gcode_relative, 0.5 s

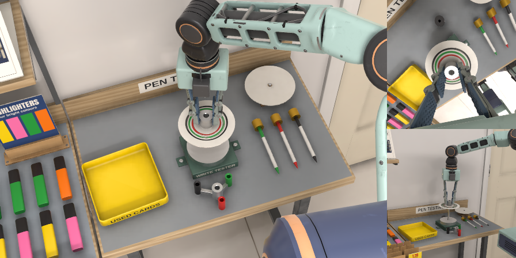R 543 170 160, 0 0 -100, -32 -95 0, 27. Base. Camera -150 302 1159, 55 -8 -83, -23 -97 -6

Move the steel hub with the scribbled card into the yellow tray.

G91 G1 X-8.5 Y50.5 Z1.0 A0.0 B0.0 C0.0 S18.9
